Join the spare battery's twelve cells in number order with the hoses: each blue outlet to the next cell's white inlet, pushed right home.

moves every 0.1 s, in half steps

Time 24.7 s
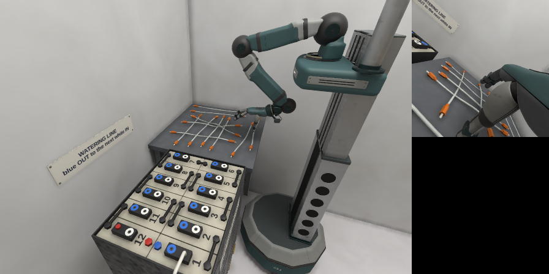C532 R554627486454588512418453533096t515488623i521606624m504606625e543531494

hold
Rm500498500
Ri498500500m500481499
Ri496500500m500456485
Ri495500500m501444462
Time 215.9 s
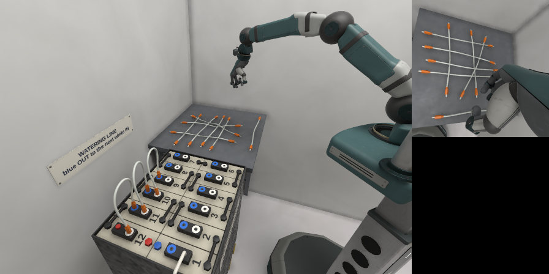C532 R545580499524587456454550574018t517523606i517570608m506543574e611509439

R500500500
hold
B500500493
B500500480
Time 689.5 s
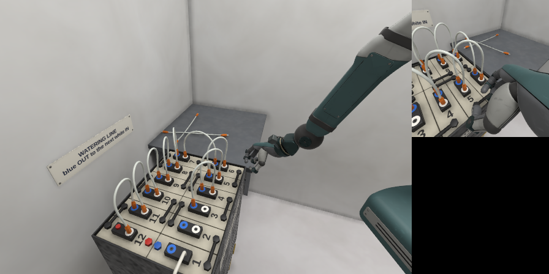C532 R537616386444580479484514598018t517524606i517570607m506543574e604492345

hold
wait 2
R499502502
hold
hold
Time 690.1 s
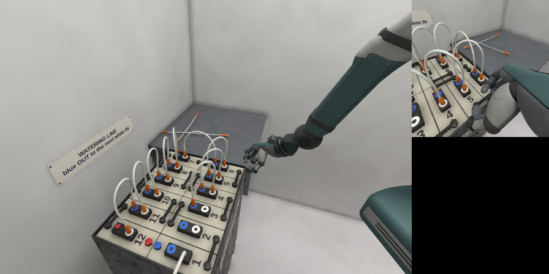C532 R537616386444580479484514598018t517524606i517570607m506543574e604492346

hold
B501500500
B507500499
B517500497
B529500494
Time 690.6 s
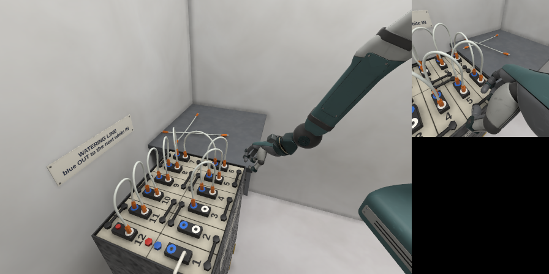C532 R537616389444581480484514598018t517524606i517570607m506543574e604492349

R502502505498500499500 B538500492
B547500490
B555499489
B561499488
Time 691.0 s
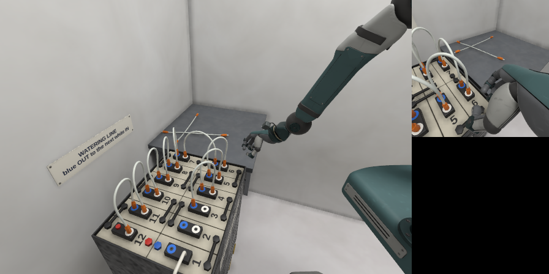C532 R539616410444581481487514598018t517524606i517570607m506543574e605492368

B566499489
B570499489
B572499488
R500500500 B573499488
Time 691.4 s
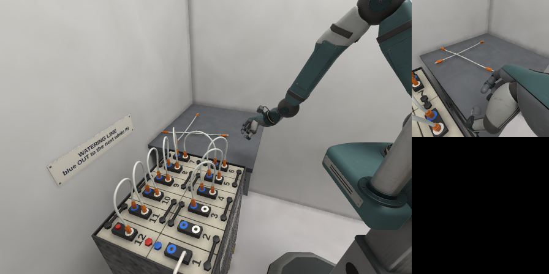C532 R543616442444581483491515598018t517524606i517570607m506543574e607492398

B571499488
B569499488
B564499489
B559499490
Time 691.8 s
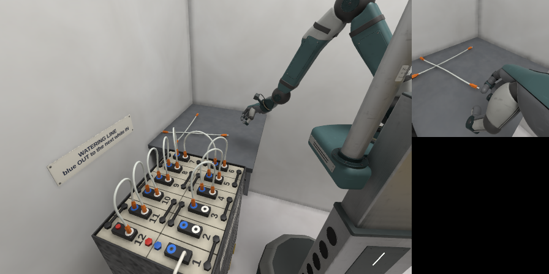C532 R547616474443581484494515599018t517524606i517570607m506543574e610492427

B551500491
B542500493
B533500494
B523500495
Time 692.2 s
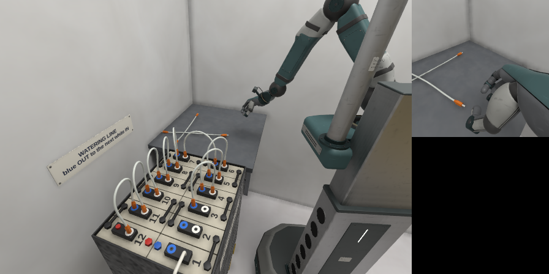C532 R551616495443581486496515599018t517524606i517570607m506543574e612492446

B513500498
hold
hold
hold
